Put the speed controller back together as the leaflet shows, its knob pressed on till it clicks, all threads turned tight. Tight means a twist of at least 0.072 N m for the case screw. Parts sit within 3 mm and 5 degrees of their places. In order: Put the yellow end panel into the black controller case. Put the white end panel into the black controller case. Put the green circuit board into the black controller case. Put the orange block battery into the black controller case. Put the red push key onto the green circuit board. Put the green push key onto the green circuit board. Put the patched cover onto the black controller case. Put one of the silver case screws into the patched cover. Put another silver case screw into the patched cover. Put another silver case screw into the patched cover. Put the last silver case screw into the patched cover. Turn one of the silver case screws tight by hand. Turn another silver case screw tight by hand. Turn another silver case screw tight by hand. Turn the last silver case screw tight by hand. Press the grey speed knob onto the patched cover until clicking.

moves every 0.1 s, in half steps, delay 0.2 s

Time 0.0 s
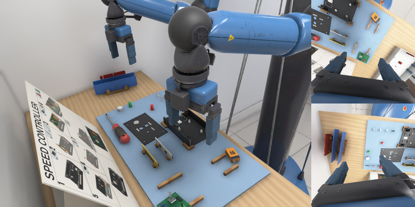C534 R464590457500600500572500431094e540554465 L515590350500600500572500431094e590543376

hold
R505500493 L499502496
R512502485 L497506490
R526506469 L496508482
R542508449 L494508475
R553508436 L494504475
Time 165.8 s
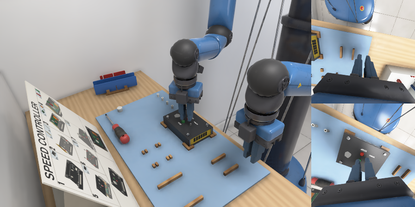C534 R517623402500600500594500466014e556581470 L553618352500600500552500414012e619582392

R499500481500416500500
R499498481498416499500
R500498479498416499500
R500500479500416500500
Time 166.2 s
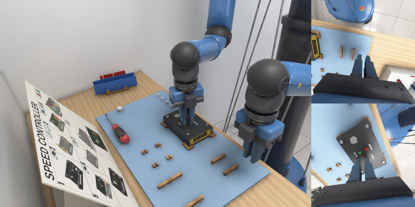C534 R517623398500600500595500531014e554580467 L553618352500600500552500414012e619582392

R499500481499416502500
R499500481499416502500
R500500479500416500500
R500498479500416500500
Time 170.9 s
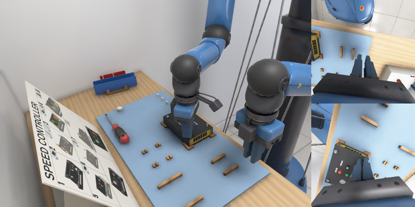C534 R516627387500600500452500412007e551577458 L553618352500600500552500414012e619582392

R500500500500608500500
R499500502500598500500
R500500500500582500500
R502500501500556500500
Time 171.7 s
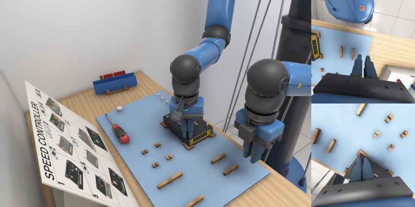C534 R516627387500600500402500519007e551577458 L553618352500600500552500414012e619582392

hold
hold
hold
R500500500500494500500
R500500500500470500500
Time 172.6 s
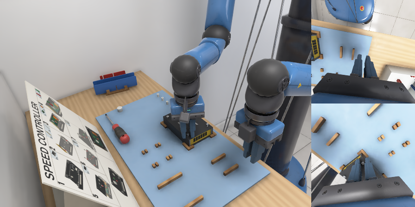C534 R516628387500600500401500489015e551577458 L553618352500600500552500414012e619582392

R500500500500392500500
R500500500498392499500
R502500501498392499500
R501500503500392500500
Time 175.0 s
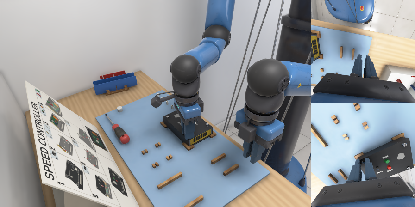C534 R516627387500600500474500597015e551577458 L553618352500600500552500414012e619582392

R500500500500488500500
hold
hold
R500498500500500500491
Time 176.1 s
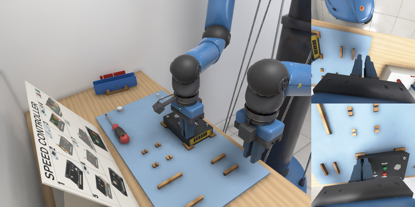C534 R516627387500600500444500583007e551577458 L553618352500600500552500414012e619582392

R500500500500570500500
R500500500500592500500
R500500500500604500500
R500500500500608500500
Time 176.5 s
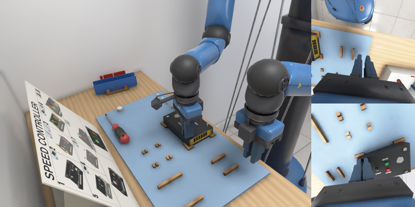C534 R516627387500600500464500593007e551577458 L553618352500600500552500414012e619582392

R500500500500608500500
R500500500500608500500
R500500500502608501500
R500500500502608501500
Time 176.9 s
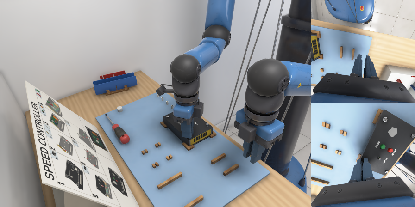C534 R516627387500600500550500586007e551577459 L553618352500600500552500414012e619582392

R500500500500608500500
R500500500500608500500
R500500500500608500500
R500500500500608500500
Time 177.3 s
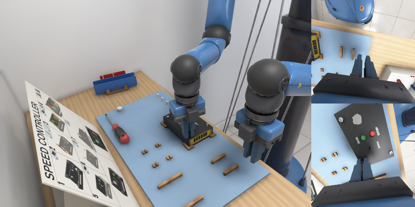C534 R516627387500600500598500521007e551577458 L553618352500600500552500414012e619582392

R500500500500608500500
R500500500500608500500
R500500500500608500500
R500500500500608500500
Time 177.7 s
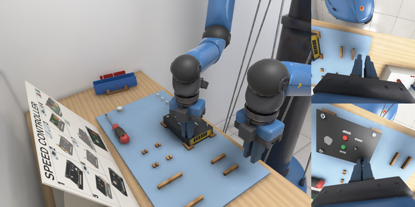C534 R516627387500600500581500442007e551577458 L553618352500600500552500414012e619582392

R500500500500608500500
R500500500500608500500
R500500500500608500500
R499500502500608500500
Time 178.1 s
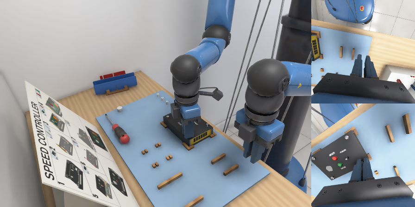C534 R516627387500600500512500401007e551577458 L553618352500600500552500414012e619582392

R499500502502608501500
R500500500502608501500
R500500500500608500500
R500500500500608500500
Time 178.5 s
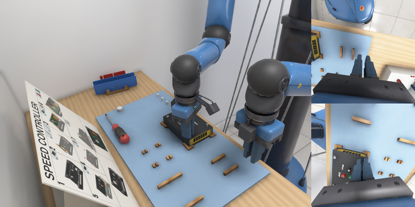C534 R516627387500600500435500424007e551577458 L553618352500600500552500414012e619582392

R500500500500600500500
R500500500500582500500
R500500500500556500500
R500500500500526500500
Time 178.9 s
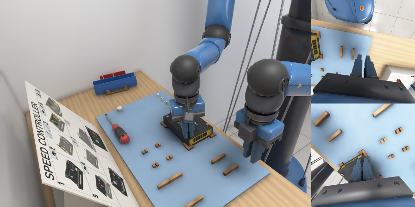C534 R516627387500600500400500494007e551577458 L553618352500600500552500414012e619582392

hold
hold
hold
hold
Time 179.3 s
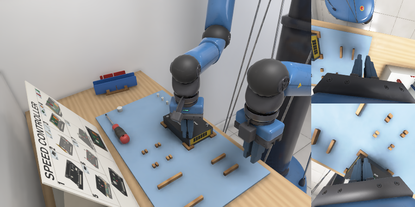C534 R516628387500600500402500520007e551577458 L553618352500600500552500414012e619582392

hold
hold
hold
R500500500500500500508
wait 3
R500500500500484500500
R500500500500456500500
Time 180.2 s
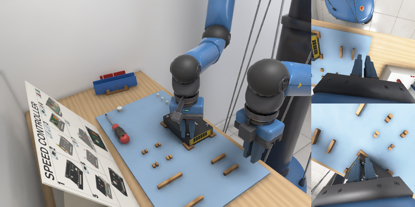C534 R516628387500600500402500519015e551577458 L553618352500600500552500414012e619582392

R500500500500430500500
R500500500500408500500
R500498500500396500500
R500498500500392500500
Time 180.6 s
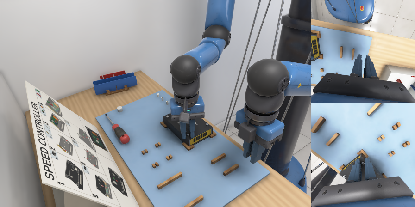C534 R516628387500600500400500497015e551577458 L553618352500600500552500414012e619582392

R500500500498392499500
R500500500498392499500
R500498500500392500500
R502498501500392500500
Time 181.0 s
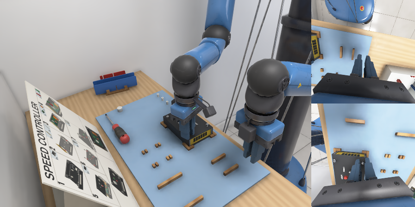C534 R516628387500600500440500420015e551577458 L553618352500600500552500414012e619582392

R502500501500392500500
R500500500500392500500
R500500500500392500500
R500500500500392500500
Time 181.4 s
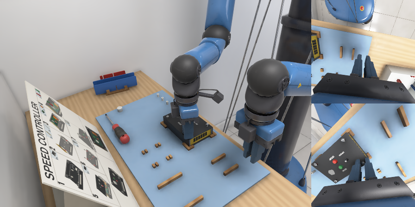C534 R516628387500600500519500402015e551577458 L553618352500600500552500414012e619582392

R500500500500392500500
R500498500500392500500
R500498500500392500500
R500498500500392500500
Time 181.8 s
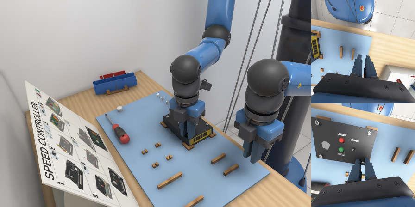C534 R516628387500600500579500439015e551577458 L553618352500600500552500414012e619582392

R500500500500392500500
R500500500500392500500
R500500500500392500500
R500498500500392500500
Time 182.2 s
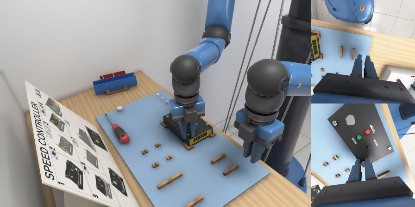C534 R516627387500600500596500527015e551577458 L553618352500600500552500414012e619582392

R500498500500392500500
R500500500500390500500
R502500501498392499500
R502500501498392499500
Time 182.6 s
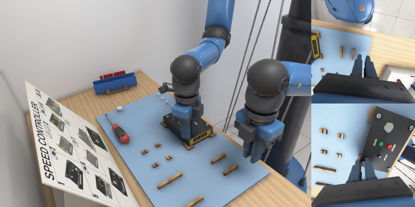C534 R516627387500600500545500590015e551577458 L553618352500600500552500414012e619582392

R499500502500402500500
R499498502500418500500
R500498500500444500500
R500500500500476500500
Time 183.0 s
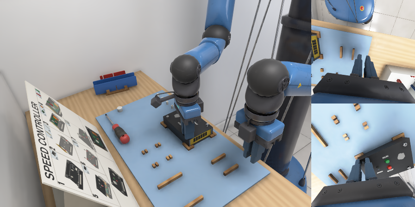C534 R516627387500600500467500594015e551577458 L553618352500600500552500414012e619582392

hold
hold
R500500500500500500491
hold
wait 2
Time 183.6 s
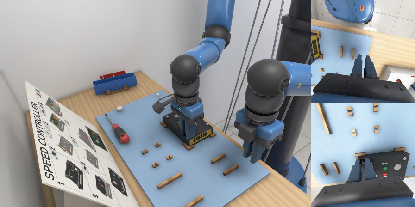C534 R516627387500600500444500583015e551577458 L553618352500600500552500414012e619582392

hold
hold
R500498500500506500497
R500498500500530500500
R500498500500556500500
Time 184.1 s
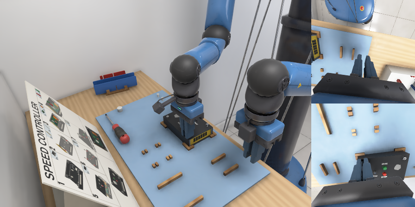C534 R516627387500600500444500583007e551577458 L553618352500600500552500414012e619582392

R500498500500582500500
R500498500500600500500
R501500498500606500500
R501500498502608501500
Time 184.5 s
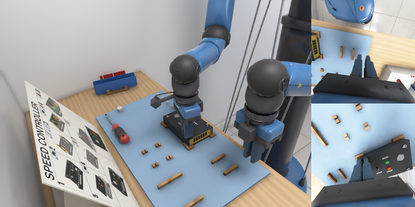C534 R516627387501600500481500598007e551577458 L553618352500600500552500414012e619582392

R500498500502608501500
R500500500500608500500
R500500500500608500500
R500500500500608500500
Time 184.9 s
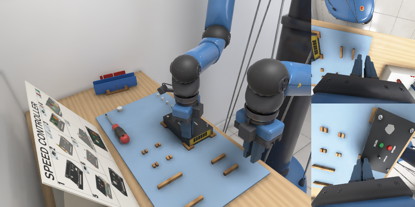C534 R516627387500600500559500581007e551577458 L553618352500600500552500414012e619582392

R501500498500608500500
R501500498500608500500
R500500500500608500500
R500500500500608500500
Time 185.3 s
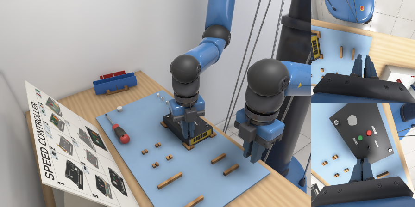C534 R516628387500600500599500511007e551577458 L553618352500600500552500414012e619582392

R498500499500608500500
R498500499500610500500
R498500499500610500500
R498500499502608501500
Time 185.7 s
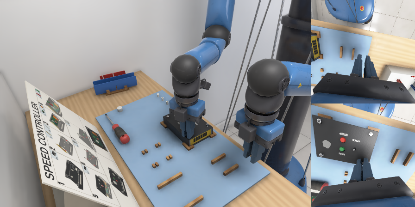C534 R516628387500600500575500434007e551577458 L554618352500600500552500414012e619582392

R498500499502606501500
R498500499500608500500
R498500499500608500500
R497500501499608502500
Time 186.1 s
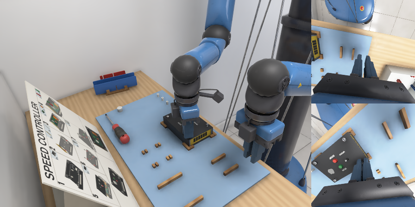C534 R516628387500600501502501400007e551577458 L553618352500600500552500414012e619582392

R499500502499608502500
R499500502500608500500
R500500500500608500500
R499500502502606501500
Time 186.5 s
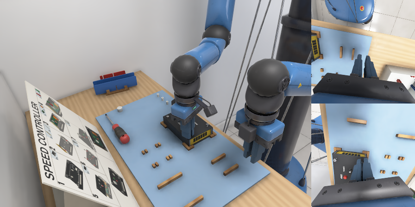C534 R516628387500600500427500431007e551577458 L553618352500600500552500414012e619582392

R499500502502590501500
R500500500500570500500
R500500500500540500500
hold
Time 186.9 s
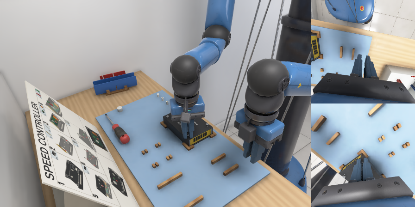C534 R516628387500600500400500501007e551577458 L553618352500600500552500414012e619582392

hold
R500500500500500500508
hold
hold
